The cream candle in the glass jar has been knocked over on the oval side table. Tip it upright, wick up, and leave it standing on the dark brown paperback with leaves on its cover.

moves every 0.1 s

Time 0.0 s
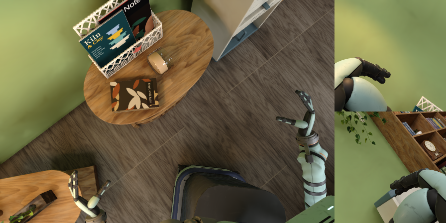C583 R601692276415491552551462577081t513490603i518589604m503590605e646733171 L449689218531493595591530472081t513510603i518411604m503411605e499687114

R500499499 L500499499
Lt500501500i500498500
Lt500507497i500492496m500495498
R500498499 Lt500513493i500486493m500489494
Lt499517489i500482488m500482489
Lt499515489i500485489m500487490
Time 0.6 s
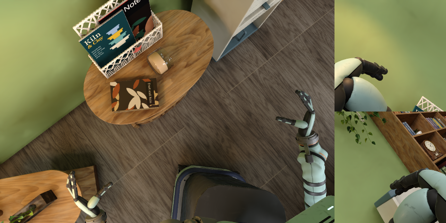C583 R601692276415491552551462577081t513490603i518589604m503590605e646733171 L448689218531493595591530472081t513522598i518400599m503401600e499687114

Lt499510491i500490491m500491492
Li500493493m500494494
Lt499502498
Lt501500500i500500499m500499500
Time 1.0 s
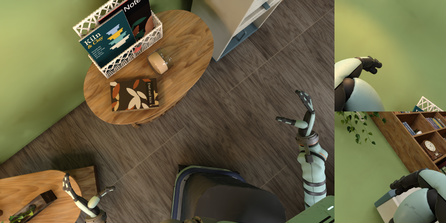C583 R601692276415491552551462577081t513490603i518589604m503590605e646733171 L448689218531493595591530472081t512531589i518391591m503391592e499687114

L502501503t501499501
L505505509t501499501i500502501m500501501
L509511517499501501500
L513516526497501503500
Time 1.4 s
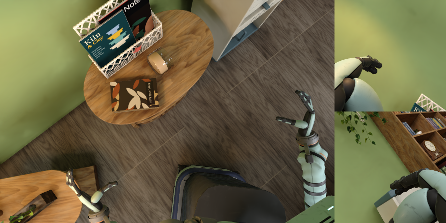C583 R601692276415491552551462577081t513490603i518589604m503590605e646733171 L450691222531493595591530472081t512530590i518391591m503391592e498691116

L517518533496500505500
L520518537495500506500
L521517539493500508500
L522516540492499509500
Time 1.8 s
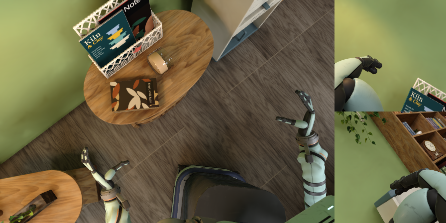C583 R601692276415491552551462577081t513490603i518589604m503590605e646733171 L459701240531504595588536469081t512530590i518392591m503391592e496705126

L523514540491499510500
L524513540490498512500
L524512540490498513500
L524510540489497513500
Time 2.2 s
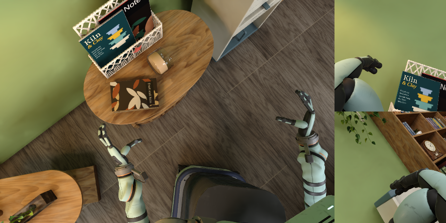C583 R601692276415491552551462577081t513490603i518589604m503590605e646733171 L469709258526522594582547466081t512530590i518392591m503391592e496719140

L524509539489497513500
L524509538489497513500e502522539
L522508536488496512500
L521507535488496512500
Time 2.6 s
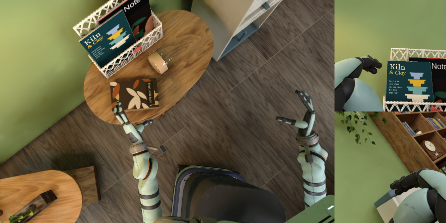C583 R601692276415491552551462577081t513490603i518589604m503590605e646733171 L479714276515542589574555462081t512530590i518392591m503391592e499729157

L521507534488496512500e500514542
L521507533488496512500e492510542
L520506531488496512500e490507543
L519505530487495512500e491505545
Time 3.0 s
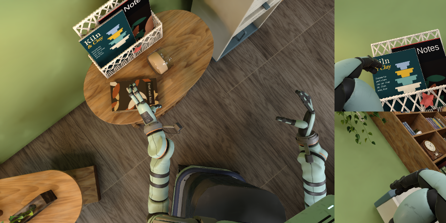C583 R601692276415491552551462577081t513490603i518589604m503590605e646733171 L488718291500559580565561455081t512530590i518392591m503391592e497734176

L518505530487495511500e493502547
L517506529487495511500e495500547
L516506528487495511500e502498546
L516505527487495510500e506496545
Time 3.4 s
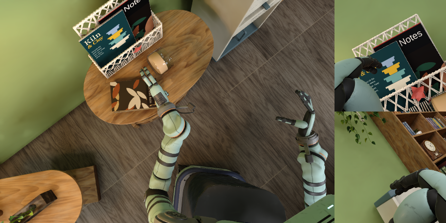C583 R601692276415491552551462577081t513490603i518589604m503590605e646733171 L495722304482572567559562448081t512530590i518392591m503391592e496734197

L516504526487495509500e509493544
L515505524486495509500e510491543
L513505523486494509500e514489541
L512505523486494508500e517487539
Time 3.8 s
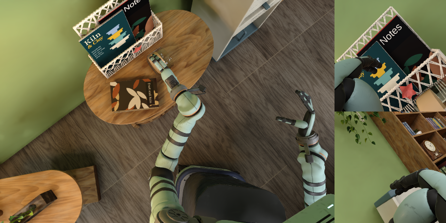C583 R601692276415491552551462577081t513490603i518589604m503590605e646733171 L500725314468580551555559441081t512530590i518392591m503391592e501730216

L512505521487495507500e515485536
L510505518487495506500e511484533
L507503513489496504500e508486527
L504501509493497503500e506489519
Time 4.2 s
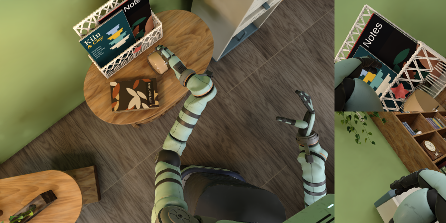C583 R601692276415491552551462577081t513490603i518589604m503590605e646733171 L505728323455584529554552434081t512530590i518392591m503391592e506724230

R500498499 L502500505496498502500e503493511
hold
hold
hold
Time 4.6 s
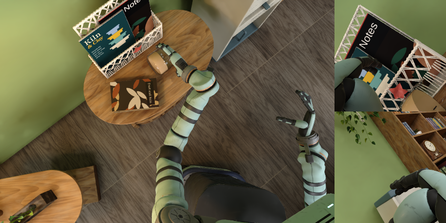C583 R601692276415491552551462577081t513490603i518589604m503590605e646733171 L505729324453585525555550433081t512530590i518392591m503391592e507722232

L500499499
L499500499
L497506501
L493514503
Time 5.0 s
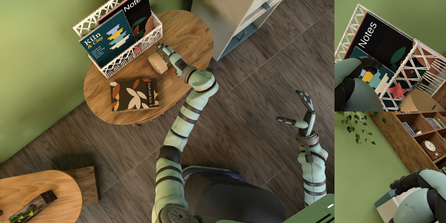C583 R601692276415491552551462577081t513490603i518589604m503590605e646733171 L505730325453585525555550433081t512530590i518392591m503391592e506722232

L489523505500501499500
L487529506
L488528506
L490524505
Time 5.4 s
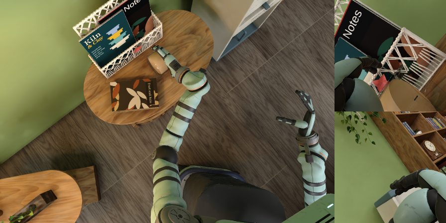C583 R601692276415491552551462577081t513490603i518589604m503590605e646733171 L500741327453585525555550433081t512530590i518392591m503391592e503722232

L492518503
L495512502
L497505500
L499500499
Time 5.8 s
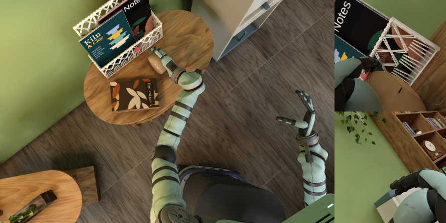C583 R601692276415491552551462577081t513490603i518589604m503590605e646733171 L497749329453585525555550433081t512530590i518392591m503391592e502722232

hold
Lt500497502i500504503m500503503
Lt500496504i500505504m500505504
Li500505504m500505504
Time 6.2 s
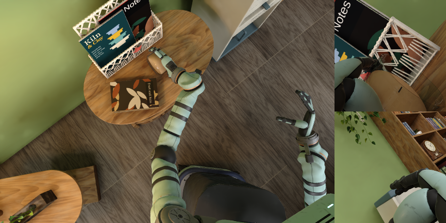C583 R601692276415491552551462577081t513490603i518589604m503590605e646733171 L497749329454585525555550433081t512528592i518394593m503393594e502722232

Lt500497503i500505504m500505504
Li500505504m500505504
Lt500498501i500505504m500505504
Lt500497502i500506504m500505504
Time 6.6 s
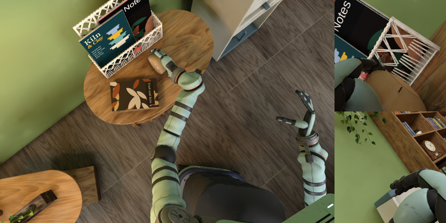C583 R601692276415491552551462577081t513490603i518589604m503590605e646733171 L497749329454585525555550433081t512525595i518400598m503399599e502722232

Lt500496502i500503502m500506503
Lt500496502i500502500m500506503
Lt500496502i500501500m500506503
Lt500496503m500505503
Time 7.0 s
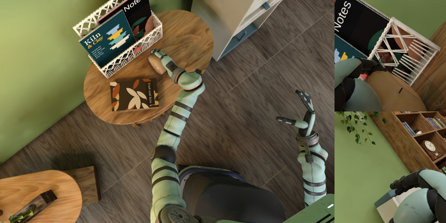C583 R601692276415491552551462577081t513490603i518589604m503590605e646733171 L497749329453585525555550433081t512520598i518402599m503405603e502722232

Lt500496502m500499500
Lt500497502m500499499
Lt500497502
Lt500497502
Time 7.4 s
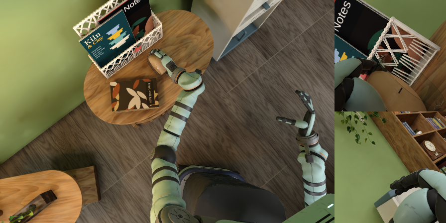C583 R601692276415491552551462577081t513490603i518589604m503590605e646733171 L497749329453585525555550433081t512517600i518402599m503405603e502722232

Lt500496502
Lt500492503
Lt501489503i500506502m500503500
Lt501474504i500516505m500509501
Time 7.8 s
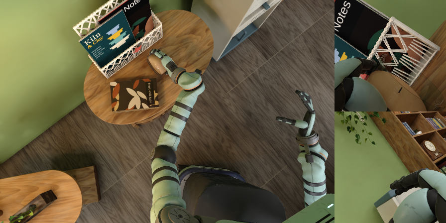C583 R601692276415491552551462577081t513490603i518589604m503590605e646733171 L497749329454585525555550433081t512513602i518402599m503405602e502722232

Lt501459502i499526506m500516502
Lt501457500i499526505m500517502
Li499525505m500517502
Lt501460500
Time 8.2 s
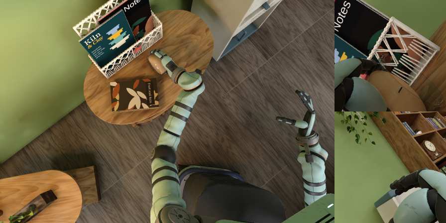C583 R601692276415491552551462577081t513490603i518589604m503590605e646733171 L497749329454585525555550433081t512508603i517406600m503406602e502722232

hold
Lm500517502
hold
hold
